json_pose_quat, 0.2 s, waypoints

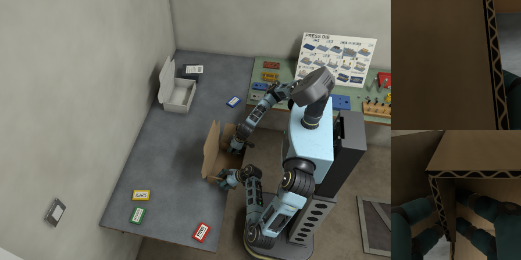R 364 -135 25, 28 -2 -96, 5 100 0, 0, tips 17 -10 127, 19 6 128, -19 4 127, -19 -10 131. L 393 76 43, 72 -3 -69, 4 100 0, 19, tips 19 17 128, 19 -19 128, -19 -11 129, -19 16 129. Base. Camera 249 813 1462, 19 -58 -79, -97 -24 -6
{"right": {"position": [0.364, -0.135, 0.025], "rotation": [0.144, 0.026, 0.989, -0.005], "gripper": 0.000, "thumb": [0.017, -0.010, 0.127], "index": [0.019, 0.006, 0.128], "middle": [-0.019, 0.004, 0.127], "ring": [-0.019, -0.010, 0.131]}, "left": {"position": [0.393, 0.076, 0.043], "rotation": [0.393, 0.019, 0.919, -0.011], "gripper": 0.019, "thumb": [0.019, 0.017, 0.128], "index": [0.019, -0.019, 0.128], "middle": [-0.019, -0.011, 0.129], "ring": [-0.019, 0.016, 0.129]}, "base": [0.000, 0.000, 0.000]}

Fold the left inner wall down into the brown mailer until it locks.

{"right": {"thumb": [0.017, -0.007, 0.125], "index": [0.019, 0.001, 0.126], "middle": [-0.019, -0.011, 0.118], "ring": [-0.019, 0.005, 0.124]}, "left": {"position": [0.392, 0.075, 0.042], "rotation": [0.392, 0.021, 0.920, -0.018], "gripper": 0.003, "thumb": [0.019, 0.008, 0.124], "index": [0.019, -0.004, 0.122], "middle": [-0.019, 0.013, 0.115], "ring": [-0.019, -0.008, 0.116]}}
